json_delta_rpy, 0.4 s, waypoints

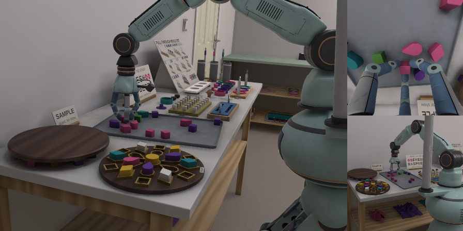R 573 177 33, -1 0 -100, 37 93 0, 23, tips 0 -20 146, 17 9 147, -17 10 146. Base. Camera -58 1112 365, 41 -87 -27, -89 -44 5

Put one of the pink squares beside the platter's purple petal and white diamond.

{"arm": {"position": {"x": -13.7, "y": 17.2, "z": 33.3}, "rotation": {"roll": 0.0, "pitch": 0.0, "yaw": 0.8}, "grip": 0.06, "thumb": {"thumb_x": 0.0, "thumb_y": 4.9, "thumb_z": -2.0}, "index": {"index_x": -6.9, "index_y": -3.9, "index_z": -2.8}, "middle": {"middle_x": 6.0, "middle_y": -3.2, "middle_z": -2.8}}, "base": {"forward": -0.2, "left": 0.0, "turn_left": 0.0}}
